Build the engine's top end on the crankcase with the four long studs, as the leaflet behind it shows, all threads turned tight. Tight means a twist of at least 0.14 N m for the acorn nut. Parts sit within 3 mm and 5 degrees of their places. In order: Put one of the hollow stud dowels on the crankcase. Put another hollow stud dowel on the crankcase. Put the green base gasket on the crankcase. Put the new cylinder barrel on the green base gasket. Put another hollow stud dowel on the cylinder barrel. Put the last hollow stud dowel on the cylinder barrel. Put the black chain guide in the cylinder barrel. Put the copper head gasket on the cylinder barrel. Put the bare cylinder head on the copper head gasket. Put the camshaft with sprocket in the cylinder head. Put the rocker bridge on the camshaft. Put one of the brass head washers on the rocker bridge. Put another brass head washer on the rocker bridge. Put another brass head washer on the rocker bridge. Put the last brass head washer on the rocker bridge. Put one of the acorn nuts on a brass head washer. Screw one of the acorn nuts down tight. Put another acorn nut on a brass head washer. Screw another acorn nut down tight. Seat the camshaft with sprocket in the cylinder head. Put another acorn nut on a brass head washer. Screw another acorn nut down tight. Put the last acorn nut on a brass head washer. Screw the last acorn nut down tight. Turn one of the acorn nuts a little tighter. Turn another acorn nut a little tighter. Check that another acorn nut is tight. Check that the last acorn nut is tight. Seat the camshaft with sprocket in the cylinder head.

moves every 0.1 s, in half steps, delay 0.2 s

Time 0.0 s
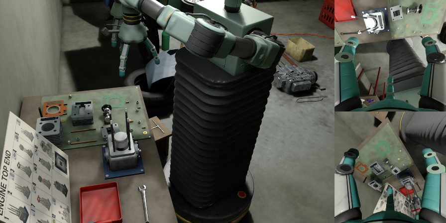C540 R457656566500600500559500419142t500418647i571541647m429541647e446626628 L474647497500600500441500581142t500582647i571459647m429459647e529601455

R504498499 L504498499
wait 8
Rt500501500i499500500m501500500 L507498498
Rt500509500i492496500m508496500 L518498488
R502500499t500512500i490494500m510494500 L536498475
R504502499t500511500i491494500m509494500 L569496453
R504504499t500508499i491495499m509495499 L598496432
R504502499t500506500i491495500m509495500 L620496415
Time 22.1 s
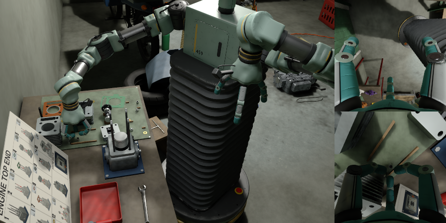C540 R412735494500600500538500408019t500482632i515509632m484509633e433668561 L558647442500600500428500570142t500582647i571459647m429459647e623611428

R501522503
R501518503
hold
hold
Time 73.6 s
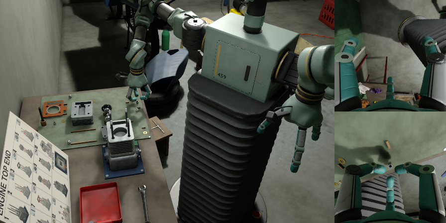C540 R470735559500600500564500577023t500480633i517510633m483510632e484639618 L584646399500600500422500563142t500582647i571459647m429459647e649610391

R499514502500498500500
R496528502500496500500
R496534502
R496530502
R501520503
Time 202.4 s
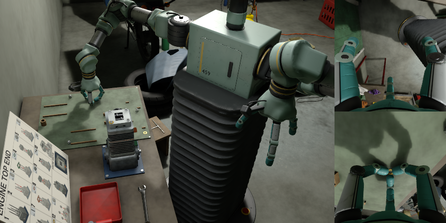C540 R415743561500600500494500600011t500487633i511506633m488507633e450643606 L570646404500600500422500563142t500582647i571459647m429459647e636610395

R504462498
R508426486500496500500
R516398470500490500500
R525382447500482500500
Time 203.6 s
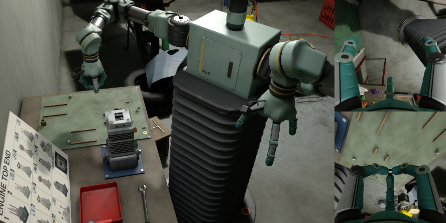C540 R429702530499600500463500593011t500487633i511506633m488507633e445639601 L570646404500600500422500563142t500582647i571459647m429459647e636610395

R556434375500464500500
R557438373500466500500
R558442372500468500500
R558448372498472499500
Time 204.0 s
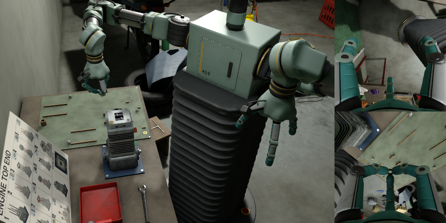C540 R438690507500600500443500582011t500487633i511506633m488507633e432635580 L570646404500600500422500563142t500582647i571459647m429459647e636610395

R558456376500476500500
R551470391500482500500
R542484411498486499500
R527500444
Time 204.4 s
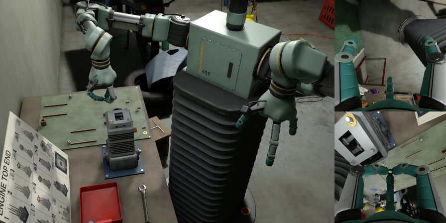C540 R449681484500600501429499571011t500487633i511506633m488507633e426628553 L570647404500600500422500563142t500582647i571459647m429459647e636610396

R515512472
R505512491
R501508498
hold
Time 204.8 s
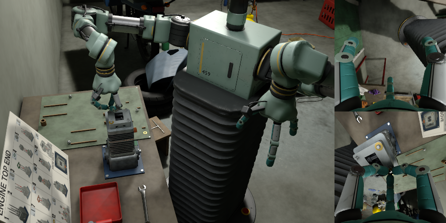C540 R453682473500600500426500567011t500487633i511506633m488507633e425627538 L570647404500600500422500563142t500582647i571459647m429459647e636610396

R501500503
hold
hold
hold
hold
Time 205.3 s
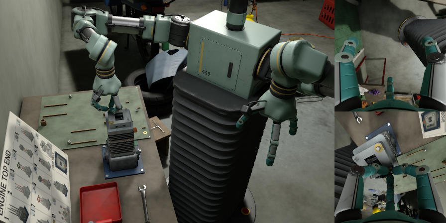C540 R453682473500600500426500567011t500487633i511506633m488507633e425628538 L570647404500600500422500563142t500582647i571459647m429459647e636610396

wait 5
R500498504
hold
hold
hold
hold
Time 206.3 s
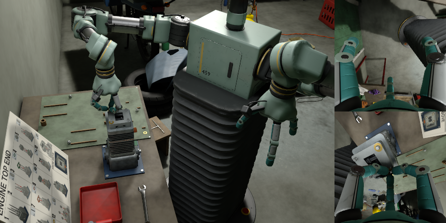C540 R453683473500600500426500568011t500487633i511506633m488507633e425628538 L570647404500600500422500563142t500582647i571459647m429459647e636610396

R502500501
R500504500
R500508500502500501500i492497495
R501508503
R501508503
R501508503
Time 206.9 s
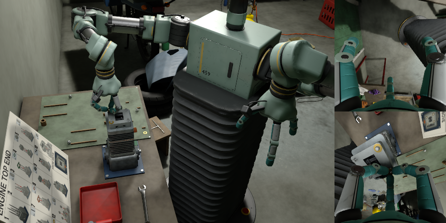C540 R453683473500600500426500567011t500487633i511506633m488507633e425628538 L570647404500600500422500563142t500582647i571459647m429459647e636610396

R501508503
R501506503
hold
R501500503
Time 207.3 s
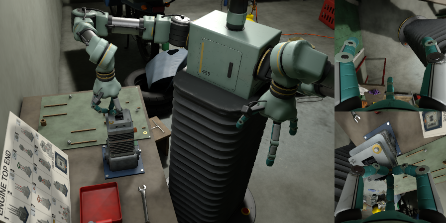C540 R453685473500600501426499567011t500487633i511506633m488507633e425629537 L570647404500600500422500563142t500582647i571459647m429459647e636610396

hold
hold
Rt500502498i496499497m504497497
R501494503t500499500i499500500m501500500
R501484503t500498500i501501500m499501500
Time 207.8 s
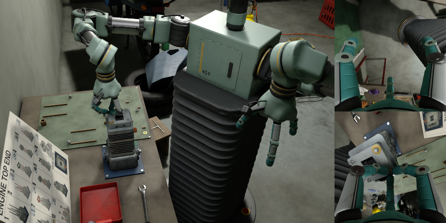C540 R453686473500600501426499568011t500487633i511506633m488507633e425630537 L570647404500600500422500563142t500582647i571459647m429459647e636610396

R502468501t500497500i503501500m497502500
R502452501t500496500i505502500m496502500
R502442501i504502500
R501448503498500499500
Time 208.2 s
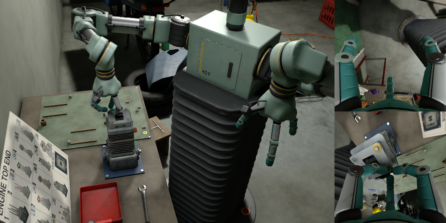C540 R453683473500600501426499568015t500485633i513507633m487508633e425628538 L570647404500600500422500563142t500582647i571459647m429459647e636610396

R501462503
R502478504
hold
hold
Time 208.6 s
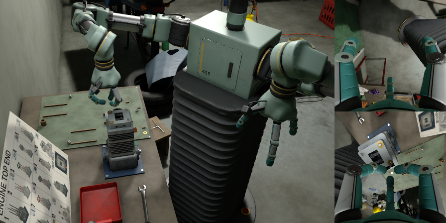C540 R453675473500600500426500568020t500482633i516509633m484509633e426624538 L570647404500600500422500563142t500582647i571459647m429459647e636610396

hold
B500500499
B499500491
B498501475
B496502458
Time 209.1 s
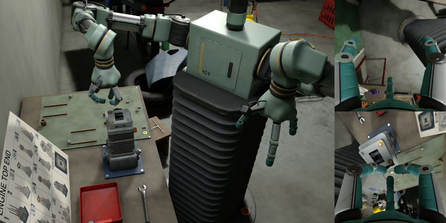C540 R453674474500600500426500568020t500482633i516509633m484509633e426623538 L570647404500600500422500563142t500582647i571459647m429459647e636610395

R500498504 B495503444
R500498504 B494504436
B494504433
B494503437
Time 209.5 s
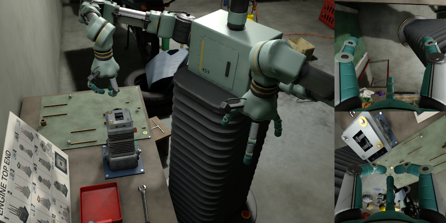C540 R450674490500600500436500577020t500482633i516509633m484509633e431623554 L556647405500600500432500573142t500582647i571459647m429459647e623610389

B495503445
B497502457
B498501473
B499500489
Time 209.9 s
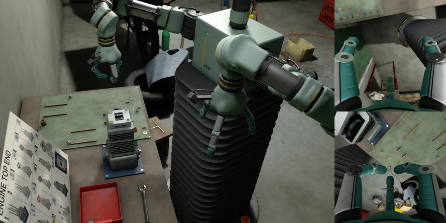C540 R450674512500600500451500587020t500482633i516509633m484509633e443623579 L539646409500600500446500584142t500582647i571459647m429459647e601610381

hold
hold
R513496498t500497500i502501500m498501500 B500500500
R525500497
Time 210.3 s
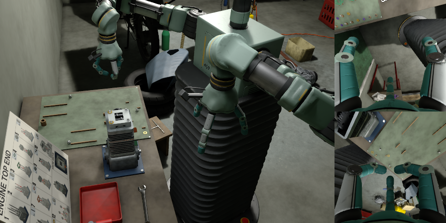C540 R450674516500600500454500589020t500482633i516509633m484509633e447623586 L535647410500600500448500586142t500582647i571459647m429459647e595610380

R549522491500506500500
R570552487500514500500
R583582483500522500500
R585600484500526500500
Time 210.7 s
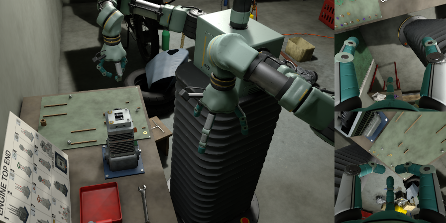C540 R455676514500600500456500590025t500480633i518510633m483510633e446624584 L536646410500600500449500586142t500582647i571459647m429459647e595610380

R578612484500530500500
R574620486500534500500
R565624488500534500500
R559626491500534500500
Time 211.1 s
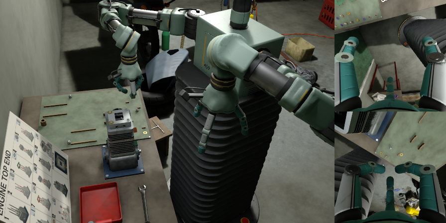C540 R470695511500600500471500596025t500479633i518510633m482510633e443636577 L536647410500600500448500586142t500582647i571459647m429459647e595610380

R546626493498530500500
R536622495498526500500
R523606498500520500500
R512586500500512500500
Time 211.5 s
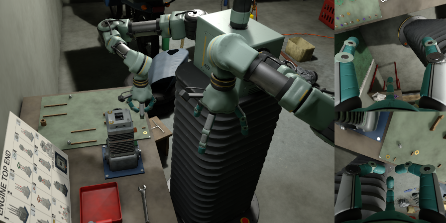C540 R480719509500600500491500600025t500479633i518510633m482510633e443654569 L536647410500600500449500586142t500582647i571459647m429459647e595610380

R506560501
R504538503498502502500
R502518502
R502508502
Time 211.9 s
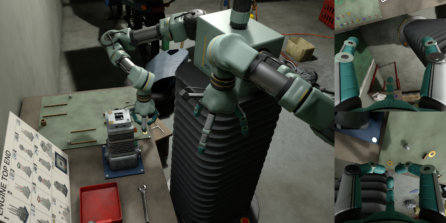C540 R482734508500600501499499600025t500479633i518510633m482510633e446666568 L536647410500600500449500586142t500582647i571459647m429459647e595610380

R500502502500500500500
hold
hold
hold
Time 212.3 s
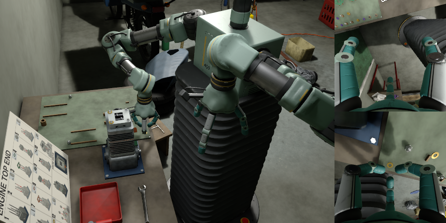C540 R482736508500600500499500600025t500479633i518510633m482510633e447668569 L536647410500600500449500586142t500582647i571459647m429459647e595610380

R500508500
R500518500
R502528500500502500500
R502532500
R502526502
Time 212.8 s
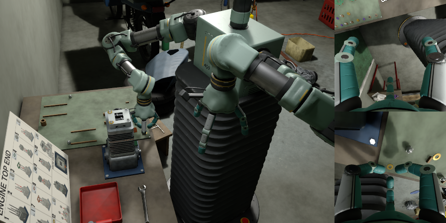C540 R482738508500600500499500600025t500479633i518510633m482510633e447669568 L536647410500600500449500586142t500582647i571459647m429459647e595610380

R500518502
hold
hold
hold
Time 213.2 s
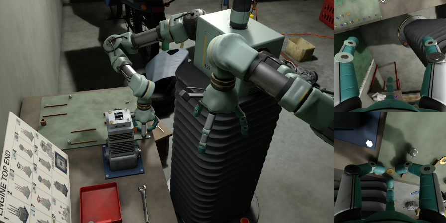C540 R482743508500600500500500600025t500479633i518510633m482510633e448672569 L536647410500600500449500586142t500582647i571459647m429459647e595610380

R502498502t500505500i496498500m504498500
Rt500506500i495498500m505498500
Ri495498500m505497500
Rt500504500i495497500m505497500
Rt500504500i495497500m505497500
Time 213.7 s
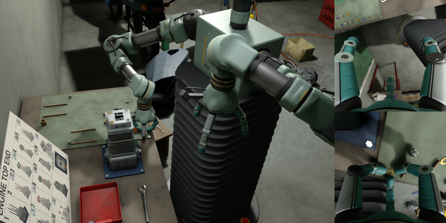C540 R482743508500600500500500600017t500484633i514508633m486508633e449672569 L536647410500600500449500586142t500582647i571459647m429459647e595610380

Rt500504500m505497500
Rt500500499i499499499m501499499
Rt500502498i496498497m504498497
Rt500504496i493496494m507496494
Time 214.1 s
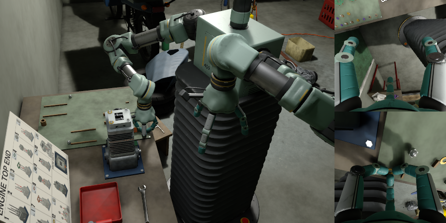C540 R482743508500600500500500600011t500487634i511507634m489506634e448672569 L536647410500600500449500586142t500582647i571459647m429459647e595610380

Rt500505496i492496494m508496494
hold
hold
hold
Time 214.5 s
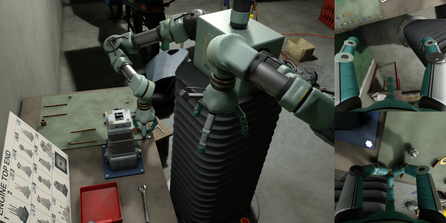C540 R482743508500600500500500600011t500486633i511506633m489506633e449672569 L536647410500600500449500586142t500582647i571459647m429459647e595610380

R502500502
hold
hold
hold
hold
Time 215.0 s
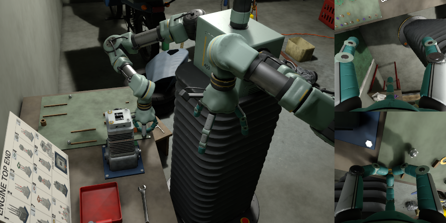C540 R482743508500600500500500600011t500486632i512506633m489506633e449672569 L536647410500600500449500586142t500582647i571459647m429459647e595610380

R502484502
R502464500
R503428496500508500500
R506396491500518500500
R512370480500532500500
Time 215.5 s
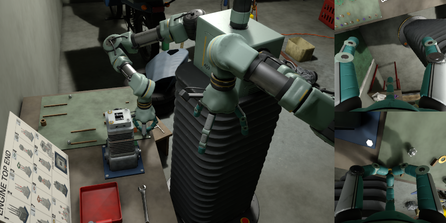C540 R482741508500600500500500600011t500486632i512506633m489506633e448671569 L536647410500600500449500586142t500582647i571459647m429459647e595610380

R516360468500542500500
R521360453500552500500
R522366439500556500500
R518372426500560500500
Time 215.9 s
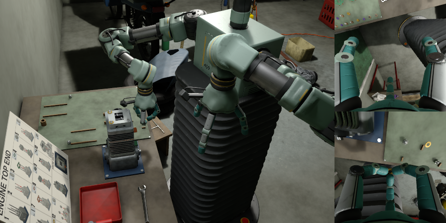C540 R483720505500600500517500599011t500486632i512506633m489506633e444661563 L536647410500600500448500586142t500582647i571459647m429459647e595610380

R510378414500562500500
R496388404500560500500
R481402395500558500500
R459420393500552500500
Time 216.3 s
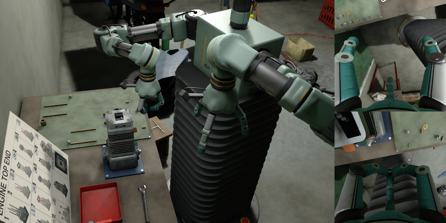C540 R486696492500600500552500586011t500486632i512506633m489506633e443650546 L536647410500600500449500586142t500582647i571459647m429459647e595610380

R442440397500546500500
R433466416500534500500e514472456
R434490439498524500500e509496473
R453510467e505510487
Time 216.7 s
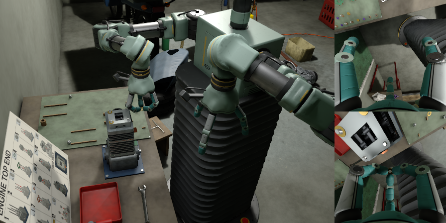C540 R480681472500600501578500563011t500486632i512506633m489506633e446638531 L536647410500600500448500586142t500582647i571459647m429459647e595610380

R474518485
R492516499500500502500
R500508502500500502500
R502502502
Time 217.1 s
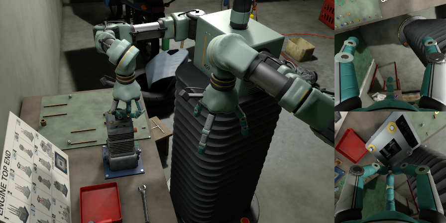C540 R471681463501600500584499554011t500486632i512506633m489506633e447638528 L535647410500600500449500586142t500582647i571459647m429459647e595610380

hold
hold
hold
hold
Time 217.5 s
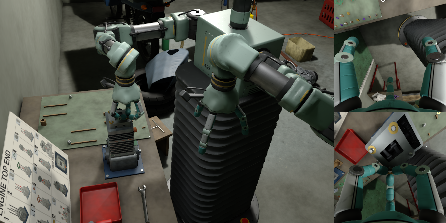C540 R471683463500600500584500554011t500486632i512506633m489506633e447639527 L536647410500600500448500586142t500582647i571459647m429459647e595610380

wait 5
R501502504
R501506504
R501508504
R500508502
R500508502
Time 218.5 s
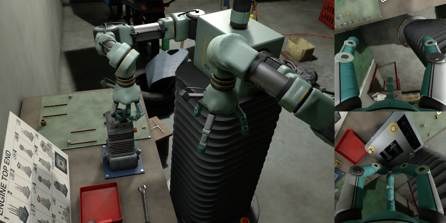C540 R471683463500600500584500555011t500486632i512506633m489506633e447640528 L536647410500600500449500586142t500582647i571459647m429459647e595610380

R502508502
R502508502
hold
hold
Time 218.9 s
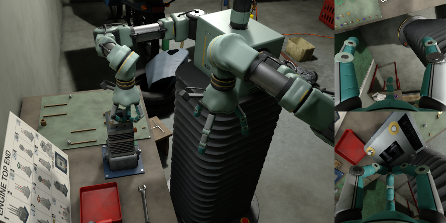C540 R471685463500600500584500554011t500486632i512506633m489506633e447641528 L536647410500600500449500586142t500582647i571459647m429459647e595610380

R501498504
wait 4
R499498504
hold
Rt500504498i491496494m508495494
hold
hold
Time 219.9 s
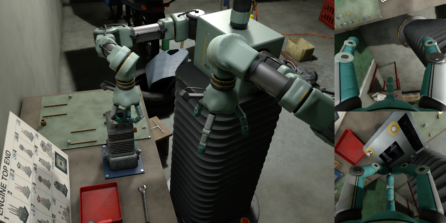C540 R470686463500600500584500555011t500486632i511506633m489506633e447642528 L536647410500600500448500586142t500582647i571459647m429459647e595610380

Rt500502499i496498497m505498497
R501494504t500500499i500500501m501500500
R501482504t500499500i501501500m499501500
R500468510t500497500i503502500m497502500
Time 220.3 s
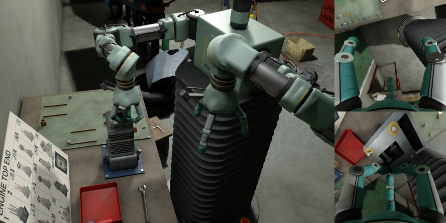C540 R470686463500600500584500555011t500486633i511506633m489506633e447642528 L536647410500600500449500586142t500582647i571459647m429459647e595610380

R496462544500496500500t500495500i504503500m496502500
R490466584500490500500t500493500i507504500m493504500
R485482619500482500500
R482500637500476500500
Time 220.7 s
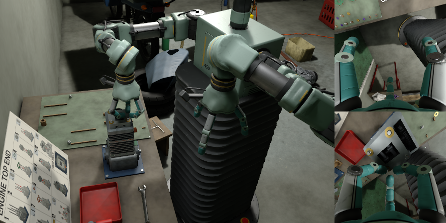C540 R470681467500600500583500556018t500482633i514508633m486508633e447638530 L536647410500600500449500586142t500582647i571459647m429459647e595610380

R483520643500472500500e482524639
R483536641500468498500e491532643
R485554634500466498500
R484568627502464500500
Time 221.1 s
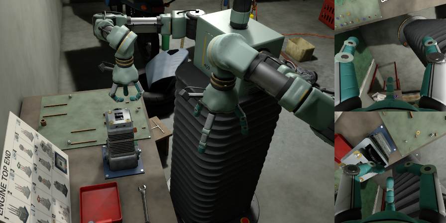C540 R467682491500600499574501568028t500478633i519511633m481510633e442638552 L536646410500600500449500586142t500582647i571459647m429459647e595610380

R486582617502464500500
R488594608500464500500
R491610592500466500500
R492620576500468500500
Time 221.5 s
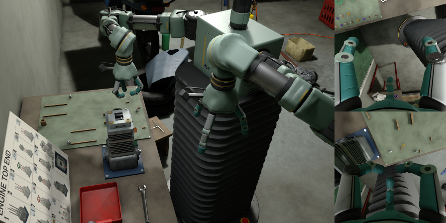C540 R463695514500600500557500582028t500478633i519511633m481510633e444645578 L536646410500600500449500586142t500582647i571459647m429459647e595610380

R495626558500470500500
R496624542500474500500
R499610526500480500500
R499592514500488502500
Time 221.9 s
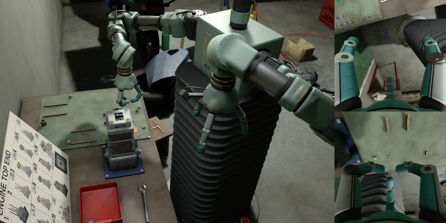C540 R462718527500600500539500592028t500478633i519511633m481510633e450654595 L536646410500600500449500586142t500582647i571459647m429459647e595610380

R501564506500494502500
R502540502
R502518500
R502508500
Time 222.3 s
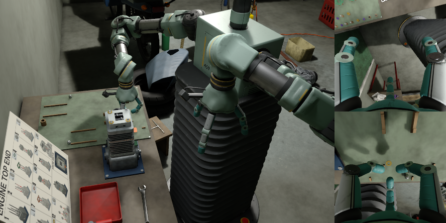C540 R462734530500600500532500595028t500478633i519511633m481510633e454662598 L535647410500600500449500586142t500582647i571459647m429459647e595610380

hold
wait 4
R500496498
hold
hold
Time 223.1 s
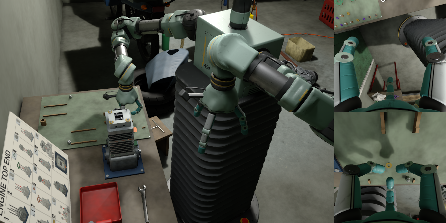C540 R462736529500600500532500595028t500478633i519511633m481510633e454664598 L536647410500600500449500586142t500582647i571459647m429459647e595610380

R502498500
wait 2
R502510502500494500500
R502520502500488500500
R502530500500484500500
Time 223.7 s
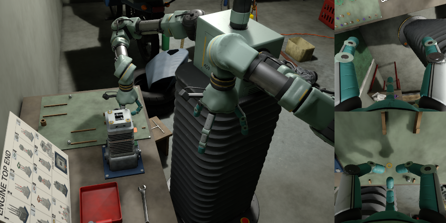C540 R461736529500600500532500595028t500478633i519511633m481510633e454664598 L536647410500600500449500586142t500582647i571459647m429459647e595610380

R502532500500486500500
R502528500
R500518500500496500500
R500508500
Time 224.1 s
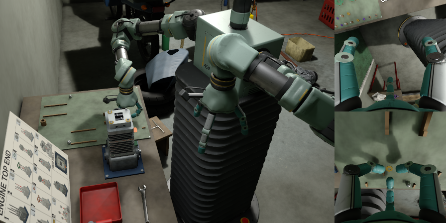C540 R462741529500600500524500597028t500478633i519511633m481510633e454666597 L536647410500600500449500586142t500582647i571459647m429459647e595610380

hold
R502500502
Rm500501499
Ri500500499
Rt500505500i496498500m504498500
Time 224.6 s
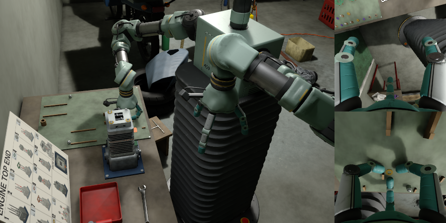C540 R461743529500600500522500598028t500478633i519511633m481511633e454667597 L536647410500600500449500586142t500582647i571459647m429459647e595610380

hold
Ri496498500
Rt500504500i496498500m504497500
Ri496498500m504498500
Rt500503500i496498500m504498500
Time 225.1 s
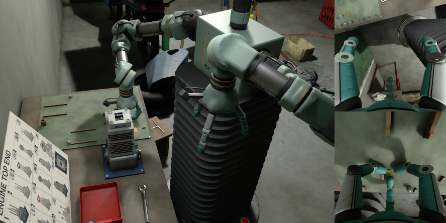C540 R461743529500600500522500597019t500483632i515509632m485509633e454667597 L536647410500600500449500586142t500582647i571459647m429459647e595610380

Rt500504500i496498500m504498500
Rt500504500i496497500m504498500
Rt500499500i500499500m501500500
Rt500501498i497498497m503498497
